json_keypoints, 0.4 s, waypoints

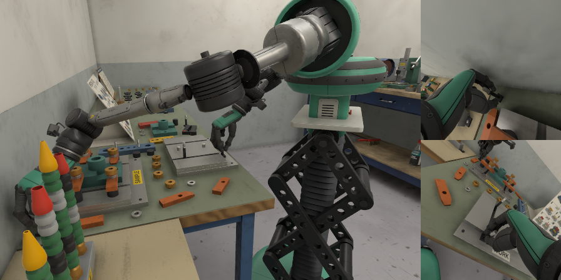R 291 131 50, 4 5 -100, 70 71 7, 1, tips 15 38 124, 24 53 125, 7 55 125, -10 41 60, -21 40 54. L 483 658 41, 1 14 -99, -6 -99 -14, 16, tips 15 -31 125, 23 -63 125, 6 -62 125, -10 -40 65, -21 -39 59. Base. Camera -64 906 381, 44 -84 -33, -89 -46 -1
{"right": {"points": [285.7, 124.5, 169.4, 283.6, 123.4, 49.0, 298.5, 138.3, 50.4], "thumb": [15.3, 37.9, 124.0], "index": [24.1, 53.2, 125.4], "middle": [6.5, 54.8, 124.8], "ring": [-9.5, 41.3, 60.1], "little": [-21.2, 40.1, 54.3]}, "left": {"points": [481.8, 641.9, 160.2, 481.6, 640.3, 38.8, 483.6, 676.0, 43.7], "thumb": [15.4, -31.4, 124.7], "index": [23.3, -62.5, 125.4], "middle": [6.4, -62.3, 125.3], "ring": [-9.6, -39.9, 65.5], "little": [-21.4, -38.9, 59.5]}, "base": [0.0, 0.0, 0.000]}

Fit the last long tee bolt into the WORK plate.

{"right": {"points": [290.5, 129.3, 169.2, 288.8, 128.6, 48.8, 302.8, 142.7, 50.2], "thumb": [15.1, 42.3, 123.4], "index": [22.8, 50.3, 124.7], "middle": [6.2, 52.5, 124.6], "ring": [-9.6, 41.5, 60.0], "little": [-20.9, 40.1, 54.2]}, "left": {"points": [482.0, 641.7, 155.2, 482.1, 646.2, 34.7, 483.4, 669.8, 38.0], "thumb": [15.4, -39.4, 122.7], "index": [23.4, -57.8, 124.4], "middle": [6.4, -57.3, 124.3], "ring": [-9.6, -40.4, 63.0], "little": [-20.9, -39.4, 57.0]}, "base": [-0.1, 0.1, 0.000]}
